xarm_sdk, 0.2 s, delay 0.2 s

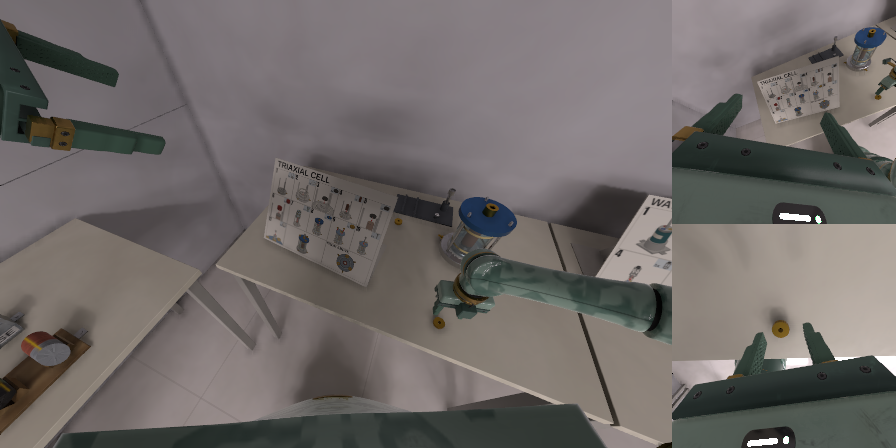R 327 -313 915, 1 -2 -100, -21 -98 1, 52. L 396 230 1411, 69 -45 -57, -71 -59 -39, 110. Base. Camera 108 -4 1512, 68 -3 -73, -4 -100 0
right.set_servo_cartesian([327.0, -312.7, 914.8, 179.3, -0.7, -12.4])
right.set_gripper_position(401)
left.set_servo_cartesian([396.3, 230.4, 1411.5, -145.1, -46.4, -77.1])
left.set_gripper_position(850)
base.move(0.0, 0.0, 0.0)

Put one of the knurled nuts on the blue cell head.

right.set_servo_cartesian([317.3, -307.4, 895.0, 179.5, 0.4, -10.4])
left.set_servo_cartesian([396.5, 230.3, 1411.5, -145.1, -46.4, -77.1])
base.move(-0.1, 0.0, 0.0)
